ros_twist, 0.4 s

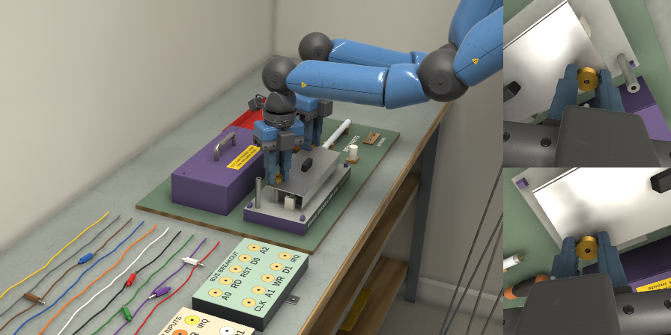R 497 -201 110, 0 0 -100, 70 71 0, 23. L 591 -37 111, -1 0 -100, 95 30 -1, 22. Base. Camera 787 1435 873, -9 -89 -45, -100 8 2

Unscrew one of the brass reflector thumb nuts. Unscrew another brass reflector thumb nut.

right_twist: {linear: {x: 0.000, y: 0.000, z: 0.000}, angular: {x: 0.00, y: 0.00, z: 0.00}}
right_gripper: {position: 0.038}
left_twist: {linear: {x: 0.000, y: 0.000, z: 0.000}, angular: {x: 0.00, y: 0.00, z: 0.00}}
left_gripper: {position: 0.033}
cmd_vel: {linear: {x: 0.000, y: 0.000}, angular: {z: 0.000}}
